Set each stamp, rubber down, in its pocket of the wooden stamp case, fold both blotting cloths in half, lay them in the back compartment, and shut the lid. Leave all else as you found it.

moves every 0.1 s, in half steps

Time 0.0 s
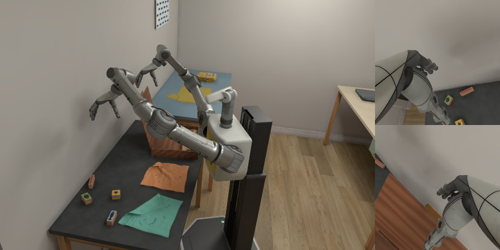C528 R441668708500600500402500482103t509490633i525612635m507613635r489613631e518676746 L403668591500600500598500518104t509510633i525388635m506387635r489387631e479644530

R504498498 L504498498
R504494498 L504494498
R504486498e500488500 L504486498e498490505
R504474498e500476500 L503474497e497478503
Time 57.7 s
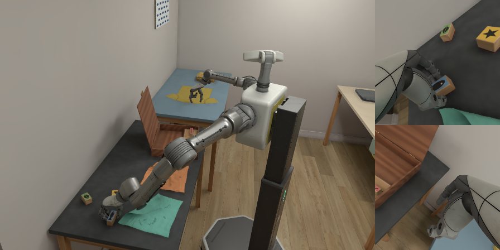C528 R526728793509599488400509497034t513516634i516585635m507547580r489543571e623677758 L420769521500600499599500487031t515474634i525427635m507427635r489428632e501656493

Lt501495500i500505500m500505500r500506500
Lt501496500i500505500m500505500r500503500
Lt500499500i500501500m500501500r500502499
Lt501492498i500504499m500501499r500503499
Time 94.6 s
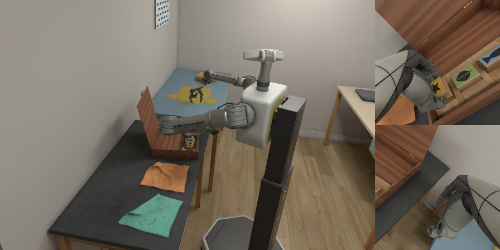C528 R526728793509599488400509497034t513516634i516585635m507547580r489543571e623676758 L515758673500600499600500491038t514477634i525423635m507423635r489424632e485687606

L500518496t500483497
L500518496t500483496r500502499
L500514496t500483496i500509498
L501512497t500483496
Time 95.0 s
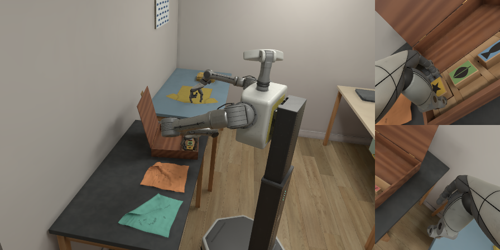C528 R526728793509599488400509497034t513516634i516585635m507547580r489543571e623676758 L515762673500600499600500491038t514477634i525423635m507423635r489423631e486689606

L499508498t500483496
Lt500483496
L501500497t500483496
Lt500483496r500502500
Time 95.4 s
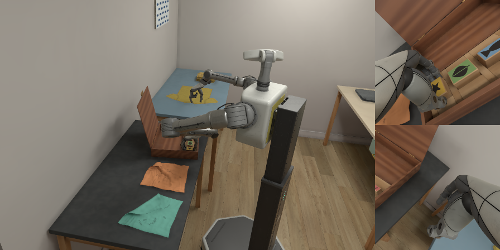C528 R526728793509599488400509497034t513516634i516585635m507547580r489543571e623676758 L515764673500600499600500491038t514477634i525423635m507423635r489423631e486690606

Lt500483496
Lt500491499i500504500m500502500r500501500
Lt500501500i500501500m500501500r500501500
Li500499500m500499500r500500499
Lr500499500
Lt500501500i500499500m500499500r500498500
Li500499500m500498500r500498500
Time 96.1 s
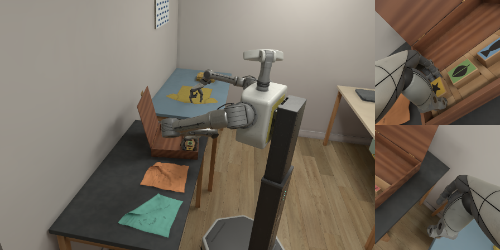C528 R526728793509599488400509497034t513516634i516585635m507547580r489543571e623676758 L515764673500600499600500491041t514479634i525421635m507421635r489422631e486690606

Lt499505500i500495500m500495500r500495500
Lt499505500i500493500m500494500r500493500
Li500495500m500495500
hold
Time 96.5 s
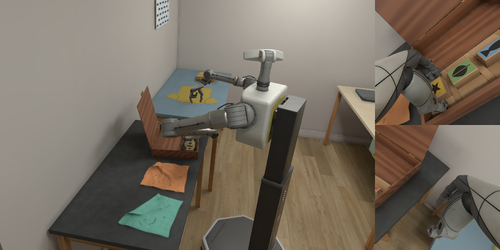C528 R526728793509599488400509497034t513516634i516585635m507547580r489543571e623676758 L515764673500600499600500491053t513484634i526415635m507415635r489414631e486690606

Li499499500
hold
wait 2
R498498486500502500500 L501496497e497492503
R495500463499506498500 L501494497
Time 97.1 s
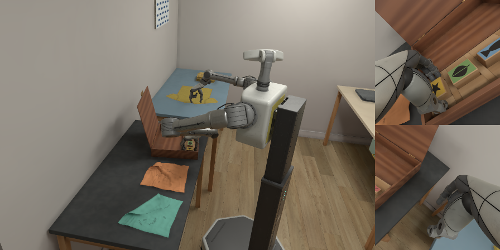C528 R526728791509599488400509498034t513516634i516585635m507547580r489543571e623677758 L515763673500600500600500491054t513484634i525414635m507415635r489414631e486690606

R491502439499512498500 L501482497
R488504416498518496500 L501460497
R486506401498522496500 L496432495502502499500e481462497
R485508393498522496500 L490410491501506497500e472444490
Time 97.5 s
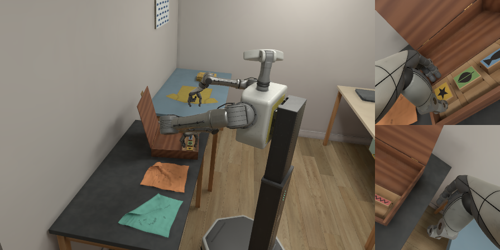C528 R523729774510599486401511511034t513516634i516585635m507547580r489543571e628679758 L514753673500600500600500490054t513484634i525414635m507415635r489414631e484686606

R484508391498522494500 L471412484499514494500e459434465
R484508391498524494500 L445434473500524489500e448432429
R482508392498524494500 L426460464500532485500e446436399
R482508390498524496500 L420476460501534482500e453442385
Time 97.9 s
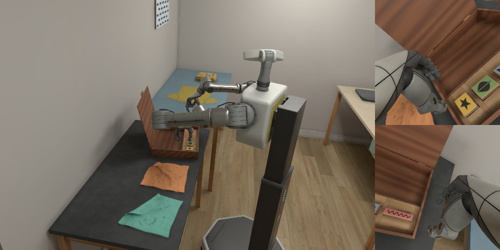C528 R519732752511598483405515527034t513516634i516585635m507547580r489543571e628684756 L503741668508600499596492472054t513484634i525414635m507415635r489414631e474672593

R481508393498524494500 L422484459501536482500e466450384
R480510396498524494500 L422484459501536482500e476450386
R480510396498524494500 L424484460502534484500e484450396
R481510395498522494500 L425484462502534484500e491452408
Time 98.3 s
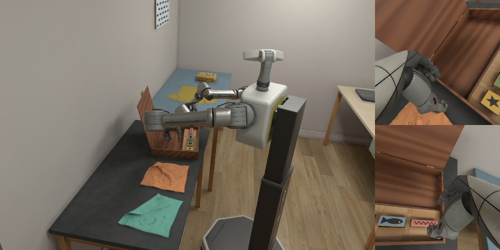C528 R516734733511597480411518541034t513516634i516585635m507547580r489543571e619693752 L489739661519598496586482452054t513484634i525414635m507415635r489414631e468661570

R485506393498522494500 L434486467503530486500e497456425
R491506393498522494500 L448488474502522490500
R497508395498522496500 L471492484501514493500
R503508399498520496500 L489496494
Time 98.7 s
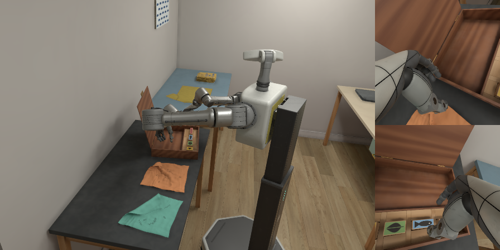C528 R513735711511597477419522555034t513516634i516585635m507547580r489543571e608702745 L478737656526596493574476438054t513484634i525414635m507415635r489414631e468654559

R505506415498516496500
R503504436498512496500
R502502460499508498500 L502498499
R501500482
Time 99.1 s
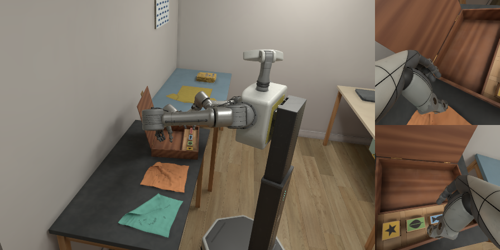C528 R513736697510596476426524563034t513516634i516585635m507547580r489543571e600708739 L478736655526596493574476437054t513484634i525414635m507415635r489414631e468654558

hold
hold
hold
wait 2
R504500500 L504500500
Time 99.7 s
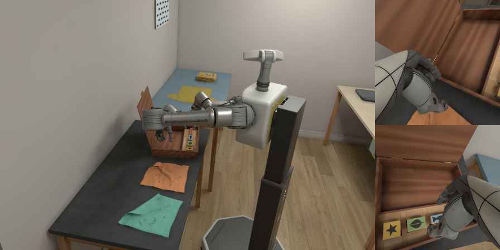C528 R513737697510596475426524563034t513516634i516585635m507547580r489543571e600708738 L478736655526596493574476437054t513484634i525414635m507415635r489414631e468654558

hold
hold
hold
B500499503
